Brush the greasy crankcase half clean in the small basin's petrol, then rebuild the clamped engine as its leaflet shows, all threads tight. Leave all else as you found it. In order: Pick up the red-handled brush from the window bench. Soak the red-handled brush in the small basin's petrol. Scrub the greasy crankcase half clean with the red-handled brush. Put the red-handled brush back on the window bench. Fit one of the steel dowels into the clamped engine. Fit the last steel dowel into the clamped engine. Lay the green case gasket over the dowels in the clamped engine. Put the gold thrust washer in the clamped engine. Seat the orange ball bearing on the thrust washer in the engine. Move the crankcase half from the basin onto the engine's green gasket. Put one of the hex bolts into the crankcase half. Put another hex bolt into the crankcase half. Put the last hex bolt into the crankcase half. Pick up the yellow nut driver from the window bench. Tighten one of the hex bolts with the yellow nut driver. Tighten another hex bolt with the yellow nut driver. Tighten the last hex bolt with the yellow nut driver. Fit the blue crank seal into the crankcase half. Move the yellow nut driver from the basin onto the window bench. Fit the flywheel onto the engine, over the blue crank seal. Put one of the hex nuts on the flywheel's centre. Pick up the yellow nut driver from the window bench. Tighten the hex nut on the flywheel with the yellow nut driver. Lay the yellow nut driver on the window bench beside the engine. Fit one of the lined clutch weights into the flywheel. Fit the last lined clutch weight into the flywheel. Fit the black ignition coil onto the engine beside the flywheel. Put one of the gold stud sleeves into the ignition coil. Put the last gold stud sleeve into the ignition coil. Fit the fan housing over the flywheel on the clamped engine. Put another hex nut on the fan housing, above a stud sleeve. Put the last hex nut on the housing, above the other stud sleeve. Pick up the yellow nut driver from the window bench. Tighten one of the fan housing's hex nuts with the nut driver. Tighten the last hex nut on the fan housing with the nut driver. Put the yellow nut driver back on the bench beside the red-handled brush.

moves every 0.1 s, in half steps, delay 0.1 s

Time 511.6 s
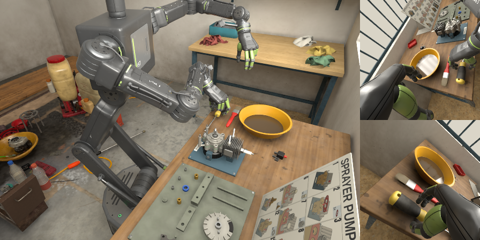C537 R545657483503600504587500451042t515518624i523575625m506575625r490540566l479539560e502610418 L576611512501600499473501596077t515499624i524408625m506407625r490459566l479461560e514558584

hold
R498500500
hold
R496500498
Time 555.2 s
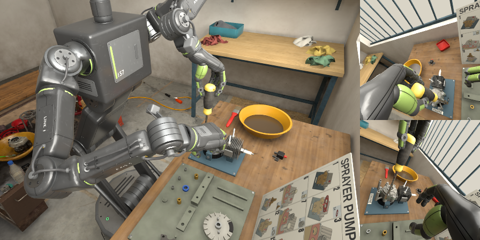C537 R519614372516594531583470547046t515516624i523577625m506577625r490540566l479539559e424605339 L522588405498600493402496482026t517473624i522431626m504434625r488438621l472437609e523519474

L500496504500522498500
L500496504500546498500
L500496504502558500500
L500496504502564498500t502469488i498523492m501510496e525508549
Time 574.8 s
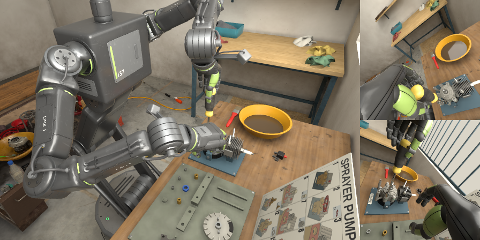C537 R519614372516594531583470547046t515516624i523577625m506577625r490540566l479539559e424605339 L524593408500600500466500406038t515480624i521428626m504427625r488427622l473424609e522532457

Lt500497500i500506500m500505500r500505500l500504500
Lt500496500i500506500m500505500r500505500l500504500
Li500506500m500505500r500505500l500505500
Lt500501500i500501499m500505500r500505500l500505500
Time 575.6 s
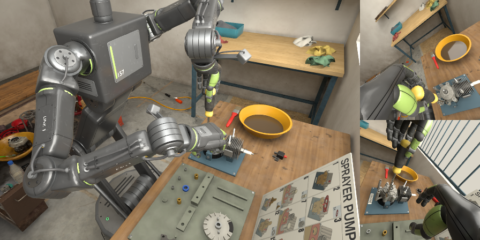C537 R519614372516594531583470547046t515516624i523577625m506577625r490540566l479539559e424605339 L524593408500600500466500406024t515476624i521437626m504437626r488441622l472438609e522532457

L498498504500536500500t505460482m501512495e507502509
L498498504500568500500t505460482i501527489m501514495r500502500l500502500e520506520
L500498504498586500500i505528489e519490532
L500498504498594500500
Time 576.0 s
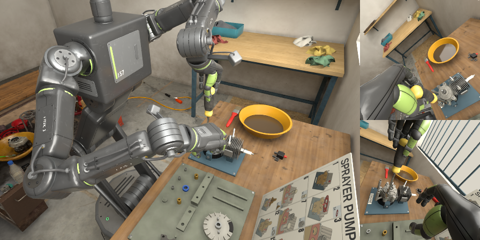C537 R519614372516594531583470547046t515516624i523577625m506577625r490540566l479539559e424605339 L524593408500600500442500419022t516473624i515436626m503437625r488443622l472441609e524533460

L498500504500598500500e519478550
L498500502500598500500
L498500504500598502500t502461482
L498500504500598502500e536506576
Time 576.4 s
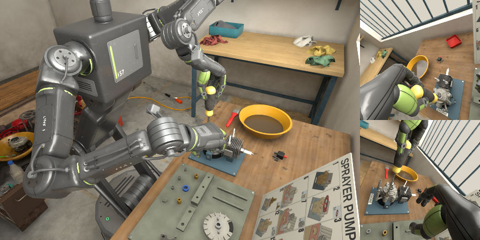C537 R519614372516594531583470547046t515516624i523577625m506577625r490540566l479539559e424605339 L524592407501600500402501479021t516473624i518436626m503437626r488444622l472442609e528528471

L498500504500598502500
L497502506500598502500
L497502506500598502500t501461482i502528488e535536586
L498500504500598502500
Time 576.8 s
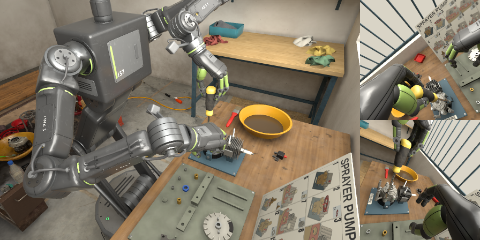C537 R519614372516594531583470547046t515516624i523577625m506577625r490540566l479539559e424605339 L524592407500600500414500552022t516473624i518436626m503437626r488444622l472442609e537532489

L498502504500596502500
L500502504500590502500i499526489m501514494
L500500504500586502500e514544536
L500500504500584502500t504460482i496524490
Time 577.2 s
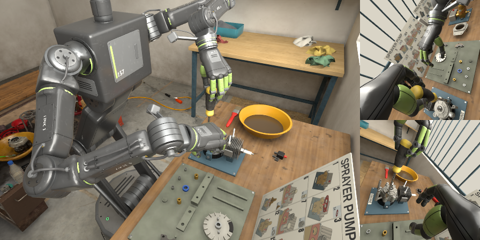C537 R519614372516594531583470547046t515516624i523577625m506577625r490540566l479539559e423605339 L523592408502600500471500596021t513473624i523438626m504436626r488444622l472442609e542541504

L500500502502584502500i492516493m501517492e519578492
L502498502502586502500t509461482i495518492e519596472
L502500502502590502500i499522490r501507497
L502500502500596500500
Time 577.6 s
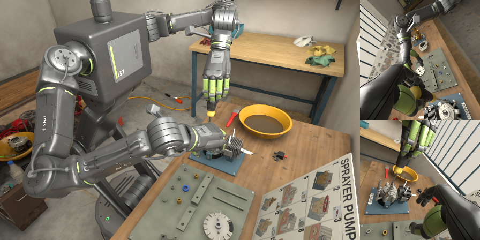C537 R519614372516594531583470547046t515516624i523577625m506577625r490540566l479539559e424605339 L524592408501600500535500594020t510472623i522440626m502434626r487443622l472442609e546556503

L500498504500594500500
L498498502500578500500t506461482i502525490r501499500
L498498500500554498500t504462482m502516493r500495501e491500447
L500498502500528498500i502527489
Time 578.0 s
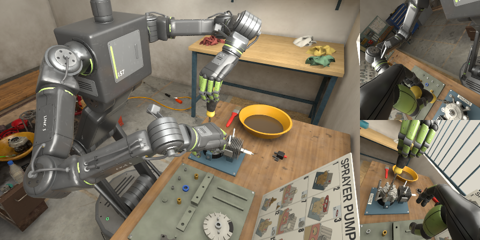C537 R519614372516594531583470547046t515516624i523577625m506577625r490540566l479539559e424605339 L524593408500600500585500552020t515471623i517437626m503435625r487448621l472442609e545564490

Lt503463483r500499500
Lt502468487i500523491m501515494r501504499
L500498504t501474491i497516494m501513495r501504499
Lt501473490i497516494r501502499
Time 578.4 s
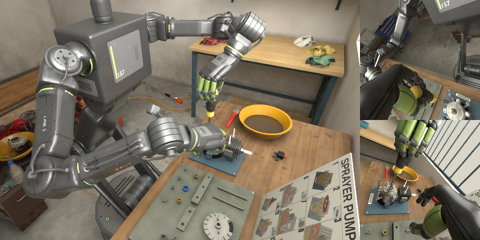C537 R519614372516594531583470547046t515516624i523577625m506577625r490540566l479539559e424605339 L524593408500600500591500541020t515472624i523440626m503435626r487445621l472442609e544563487

Lt501483495i499510497m501508497r500501500
Lt500496499i501502499m500501499r500499500
Lt500501500i501499500m499498500r500498500l500498500
Lt500503500i501497500m499496500r500496500l500496500
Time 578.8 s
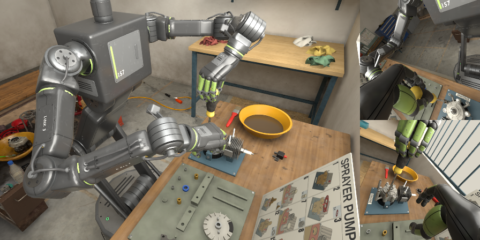C537 R519614372516594531583470547046t515516624i523577625m506577625r490540566l479539559e424605339 L524593408500600500591500541022t515474624i522439626m504435626r487446621l472442609e544563487

Lt500506500i500491500m500493500r500488501l500489500
Lt500513500i500482499m501487500r499481500l500484501
Lt500508500i499487499m501492499r500487500
Li498494499r500489500l500489499
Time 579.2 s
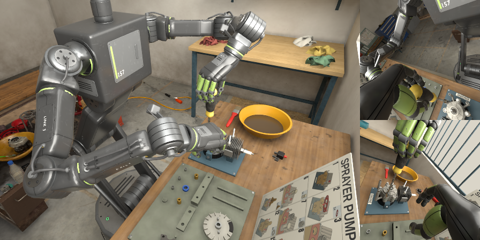C537 R519614372516594531583470547046t515516624i523577625m506577625r490540566l479539559e424605339 L524593408501600500591499541039t515481624i523428626m503426626r487433622l472431610e544563487

Lt500499500
Li499501500
L498498504500498500500
L498498504500492500500
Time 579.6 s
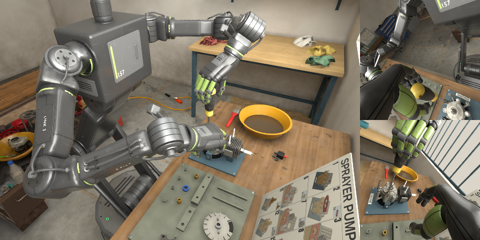C537 R519614372516594531583470547046t515516624i523577625m506577625r490540566l479539559e424605339 L524593408501600500591499541047t515484624i521422625m504422625r487422622l472420609e544563487

L500498502500478500500
L500498502500450500500
L498498504500426498500e508486563
L497498506500412498500
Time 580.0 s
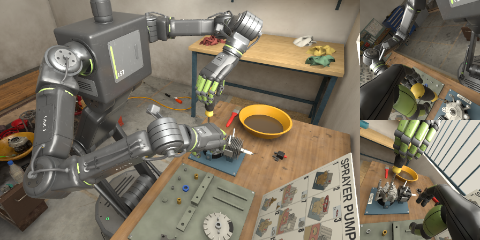C537 R519614372516594531583470547046t515516624i523577625m506577625r490540566l479539559e423605339 L524593408501600500581499559046t515484624i521423625m504422625r487422622l472420609e545563492

L498498504498408500500
L498498502498408500500e496458542
L498498502498410500500
L498498500500412500500
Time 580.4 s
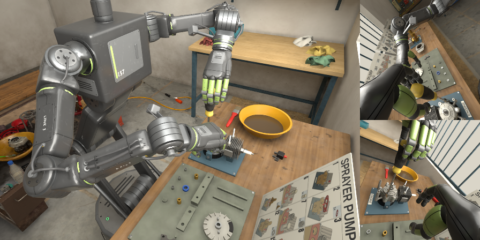C537 R519614372516594531583470547046t515516624i523577625m506577625r490540566l479539559e423605339 L524593408501600501525499597046t515484624i521423625m504422625r487422622l472420609e545555504

L498498500500412502500
L498498502500408500500
L498498502500402500500e484450444
L500498500500400500500
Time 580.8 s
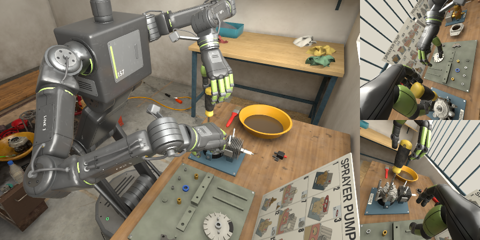C537 R519614372516594531583470547046t515516624i523577625m506577625r490540566l479539559e424605339 L524593408500600501459499591046t515484624i521423625m504422625r487422622l472420609e543546502

L500498500500402498500
L500498502500402498500e469468412
L500498502502402498500
L500498502502402500500e454466415
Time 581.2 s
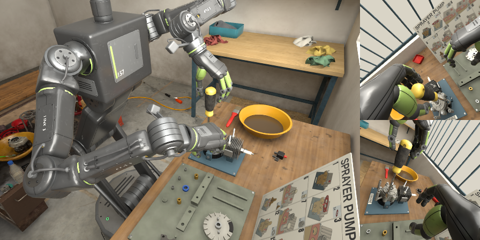C537 R519614372516594531583470547046t515516624i523577625m506577625r490540566l479539559e424605339 L524593408500600499408500538046t515484624i521423625m504422625r487422622l472420609e538537485

L500498504502402500500e441450424
L500496504502400500500e435448431
L498496504500402500500
L498496502500402498500e486536444
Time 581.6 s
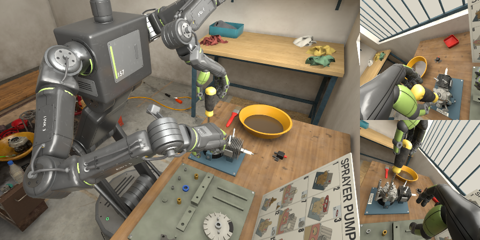C537 R519614372516594531583470547046t515516624i523577625m506577625r490540566l479539559e424605339 L524593408500600500406500465046t515484624i521423625m504422625r487422622l472420609e526527469

L502500504500406500500
L502500504500418500500e484518464
L500498504500436500500e479498474
L498496504500464500500
